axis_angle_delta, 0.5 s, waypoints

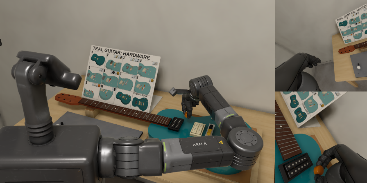R 469 -462 109, -1 -3 -100, 99 11 -2, 17, tips 14 31 124, 23 63 125, 6 63 126, -10 43 56, -22 42 51. L 388 268 460, 1 -1 -100, -100 0 -1, 96, tips 15 12 123, 21 -106 124, 4 -106 125, -13 -107 122, -28 -104 102. Base. Camera -529 -263 817, 86 2 -51, 1 -100 -2

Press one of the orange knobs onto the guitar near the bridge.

right position: 3.1 -10.5 -0.4; rotation: -0.09 -0.03 -1.00 8.0; gripper: 0.2; thumb: 0.1 1.3 -0.4; index: -0.1 -0.5 -0.1; middle: -0.1 -0.7 -0.4; ring: 0.0 0.0 0.0; little: 0.1 -0.1 0.0
left position: 0.0 0.0 0.0
base: 0.0 0.0 0.0
